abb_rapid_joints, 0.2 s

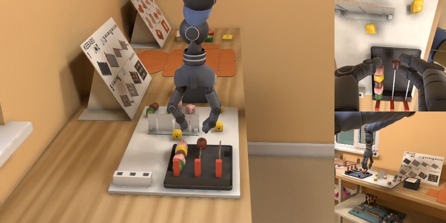R joints 108 9 -111 115 -66 9 -4, 594 109 101, 0 1 -100, -95 -31 -1, 39, tips 0 -31 176, 15 30 178, -15 30 178. Torso joints 711. Base. Camera 147 1182 651, 41 -82 -40, -90 -43 -4
MoveAbsJ [108.5,9.3,-110.8,114.7,-66.3,8.9,-4.1], vmax, fine, tool0;
g_MoveTo 38.6;
Set_thumb [0.0,-31.5,176.4];
Set_index [15.2,29.7,177.9];
Set_middle [-15.2,29.7,177.9];
Set_torso [711.3];
Set_base [0.0,0.0,0.0];

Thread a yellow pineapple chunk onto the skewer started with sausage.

MoveAbsJ [108.7,12.0,-112.2,111.7,-66.3,10.0,-10.8], vmax, fine, tool0;
g_MoveTo 39.4;
Set_thumb [0.0,-32.0,176.3];
Set_index [15.2,30.2,177.8];
Set_middle [-15.2,30.2,177.8];
